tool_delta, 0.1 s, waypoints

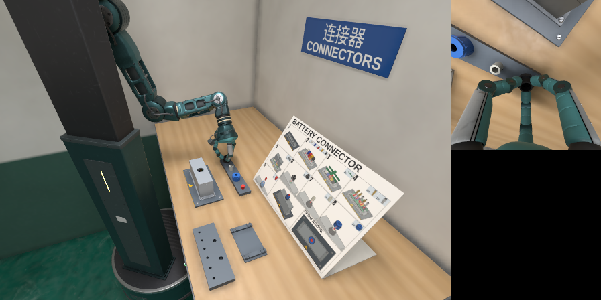R -8 590 812, 0 100 -1, -35 0 94, 19, tips 0 -17 152, 15 9 153, -16 9 153. Base. Camera 1432, -1 56 83, 100 2 0

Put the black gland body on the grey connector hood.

R500500489500500501486t500514493i480489488m520489488 B500500500
